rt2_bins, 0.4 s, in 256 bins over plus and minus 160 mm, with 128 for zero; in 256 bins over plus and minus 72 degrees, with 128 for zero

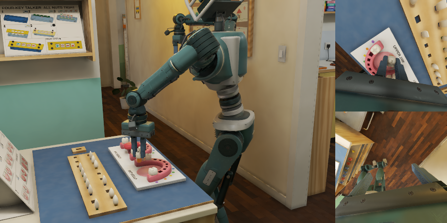R 335 -345 1165, 0 0 -100, 0 -100 0, 110. L 200 515 900, 1 0 -100, 100 0 1, 21. Base. Camera -327 1579 1371, 35 -90 -26, -93 -36 -2

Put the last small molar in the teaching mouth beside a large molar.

0 128 128 128 128 128 128 0 80 110 121 128 128 94 221 128 128 128
